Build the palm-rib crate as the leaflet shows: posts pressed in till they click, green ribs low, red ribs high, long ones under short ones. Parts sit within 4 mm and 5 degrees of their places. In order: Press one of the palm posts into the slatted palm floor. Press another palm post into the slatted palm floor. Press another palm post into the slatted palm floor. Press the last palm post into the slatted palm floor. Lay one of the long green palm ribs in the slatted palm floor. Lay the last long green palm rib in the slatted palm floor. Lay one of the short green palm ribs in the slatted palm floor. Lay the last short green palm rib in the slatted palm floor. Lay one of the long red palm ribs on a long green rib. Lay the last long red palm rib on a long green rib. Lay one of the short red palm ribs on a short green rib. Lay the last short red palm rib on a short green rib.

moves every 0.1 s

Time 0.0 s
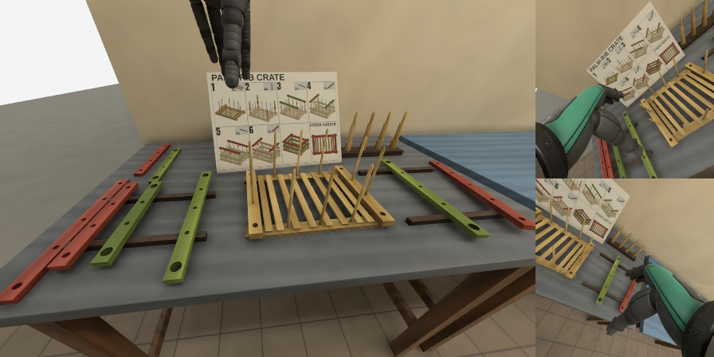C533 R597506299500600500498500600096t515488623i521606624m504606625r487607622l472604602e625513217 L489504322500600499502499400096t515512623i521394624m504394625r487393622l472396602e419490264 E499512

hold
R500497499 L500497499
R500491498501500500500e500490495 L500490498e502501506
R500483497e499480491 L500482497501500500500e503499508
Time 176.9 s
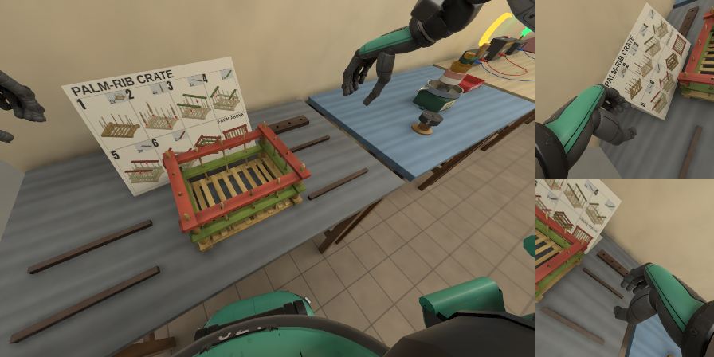C551 R554549355500600500444500583040t515519624i521574625m504575626r487575622l473576610e619531275 L395549316500600500489500401040t515480625i521426626m504426625r488425622l472423609e373529214 E486544

done
